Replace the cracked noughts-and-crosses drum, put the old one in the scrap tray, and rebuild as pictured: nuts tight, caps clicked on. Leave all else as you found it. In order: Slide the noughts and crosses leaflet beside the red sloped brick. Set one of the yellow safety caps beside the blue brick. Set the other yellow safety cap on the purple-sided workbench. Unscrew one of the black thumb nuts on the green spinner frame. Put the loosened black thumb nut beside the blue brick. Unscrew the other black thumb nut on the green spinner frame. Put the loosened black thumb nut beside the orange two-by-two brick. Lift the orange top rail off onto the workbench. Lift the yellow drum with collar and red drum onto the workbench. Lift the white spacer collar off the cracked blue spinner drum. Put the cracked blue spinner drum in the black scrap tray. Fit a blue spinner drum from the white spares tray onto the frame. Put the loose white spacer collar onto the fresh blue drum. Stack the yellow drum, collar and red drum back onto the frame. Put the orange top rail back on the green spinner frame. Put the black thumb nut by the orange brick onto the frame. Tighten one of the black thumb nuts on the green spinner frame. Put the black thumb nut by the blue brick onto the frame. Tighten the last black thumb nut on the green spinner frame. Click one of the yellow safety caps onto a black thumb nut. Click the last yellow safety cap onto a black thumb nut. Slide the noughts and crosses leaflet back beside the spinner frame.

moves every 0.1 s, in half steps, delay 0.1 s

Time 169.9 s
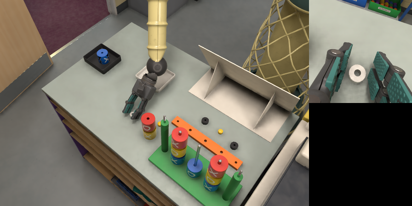C555 R465753415451567444424499565028e506621522

R503500500
hold
hold
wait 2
R500482500
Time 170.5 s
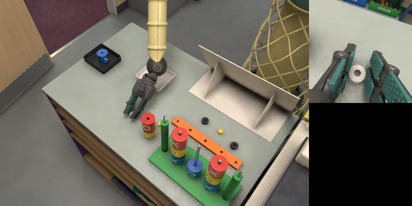C555 R465753415451567444424500565026e506621522

R506462499e498472509
R522436492e501448508
R543416486e506428502
R559404482e512414495
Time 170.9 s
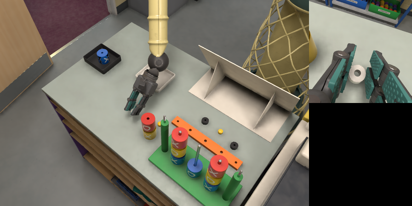C555 R468744414451567443424500565026e506616523

R574400476e517412488
R581400474e524410481
R583402472e527414480
R584404471e531416479
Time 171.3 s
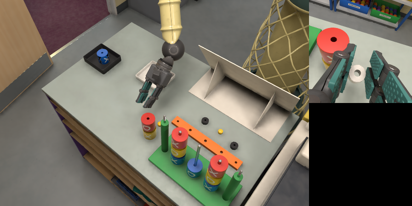C555 R484723409451566443424500565026e509597522

R582406470e535418477
R583410460e541422466
R583414450e547426456
R582426433e553438440
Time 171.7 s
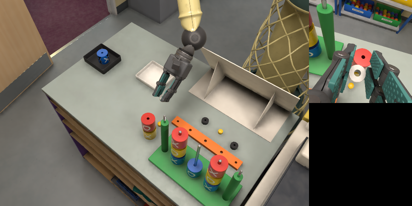C555 R501703401451567444424500565026e516580517

R576438418e558450426
R569452404e563464415
R562466393e564480410
R553482386e563500405
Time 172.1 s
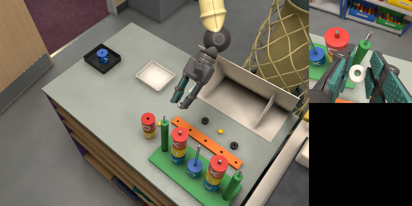C555 R516691383451567444424499565026e528569502

R546494382e562514406
R536500384e558526411
R531504393e554532420
R524504418e538528441
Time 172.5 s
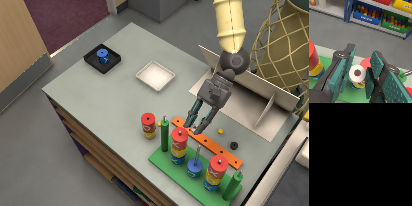C555 R524690357451567444424499566026e541571481

R514502452
R504500480
hold
hold
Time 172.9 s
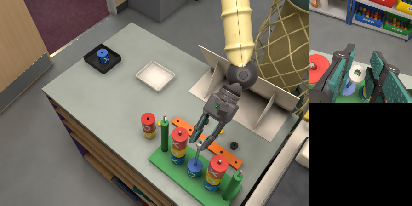C555 R527690348451567444424499566026e548575472

hold
hold
hold
hold
R499500502
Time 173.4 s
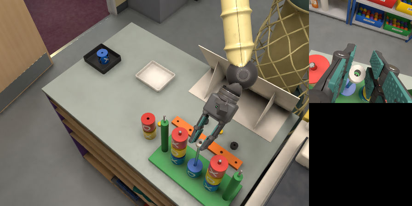C555 R527690348451567444424499565026e547575472

hold
hold
hold
R502504501
R503510500
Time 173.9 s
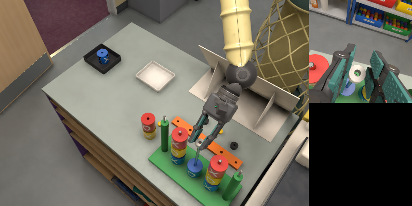C555 R527690348451567444424499565026e547575472

R501514498
R501514498
R500510500
R502506501
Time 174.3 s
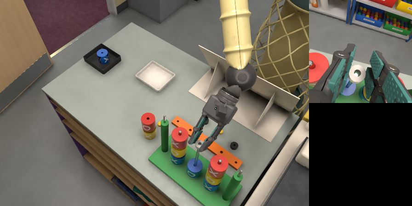C555 R527693348451567444424499565026e547577471

R502504501
hold
R500500500
hold
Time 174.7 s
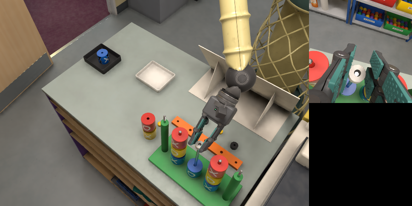C555 R527694348451567444424499565026e547578471

R500500500
R500508500
R502522501
R502540501500502500500
R500556500
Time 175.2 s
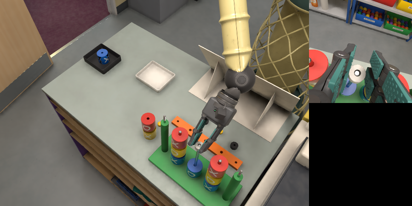C555 R527696348451567444424499565026e547579470

R500568500500500500500
R500570500e490556487
R500570500
R500570500
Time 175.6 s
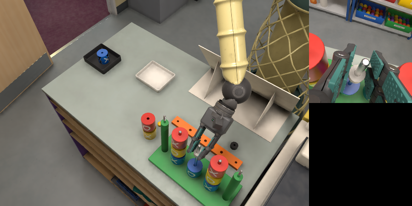C555 R527710348451567445425499566026e546589467

R503568500
R503566500
R500554500
R502538501
